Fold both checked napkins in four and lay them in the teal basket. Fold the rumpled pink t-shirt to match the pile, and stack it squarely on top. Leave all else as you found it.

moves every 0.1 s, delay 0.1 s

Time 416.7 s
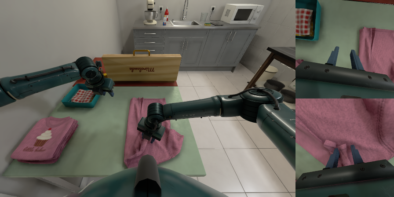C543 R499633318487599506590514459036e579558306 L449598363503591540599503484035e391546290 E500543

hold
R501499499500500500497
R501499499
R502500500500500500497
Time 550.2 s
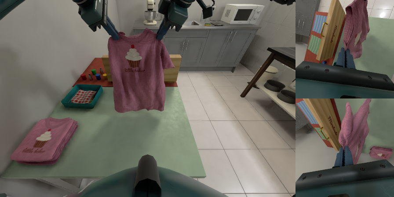C543 R508528365465582546498548412004e587502296 L472528364534582546510546412004e402517295 E500543

R500494500 L500493501
hold
hold
hold
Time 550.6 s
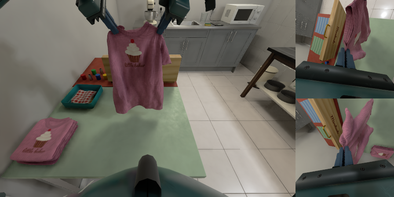C543 R508525364465581547498549413004e587501295 L472524364534581547509547412004e403515295 E500543

hold
hold
hold
hold
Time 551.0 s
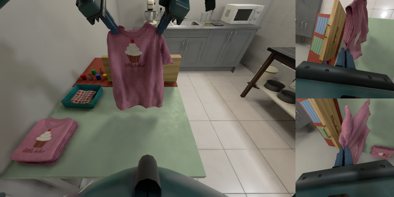C543 R508525365465581547498549413004e587501295 L473525364534581547509547412004e403515295 E500543

hold
hold
hold
hold
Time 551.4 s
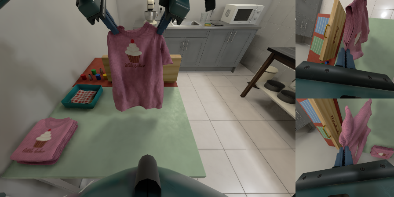C543 R508525365465581547497549413004e587501295 L472525364534581547509547412004e403515295 E500543

hold
hold
hold
hold
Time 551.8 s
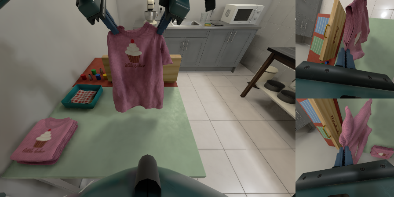C543 R509525365465581547497549413004e587501295 L472525364534581547509547412004e403515295 E500543

hold
R503500515502500500500 L502500515503501500500
R504500530505500500500 L503500530505501501500
R505502537506500500500 L504502537506501501500
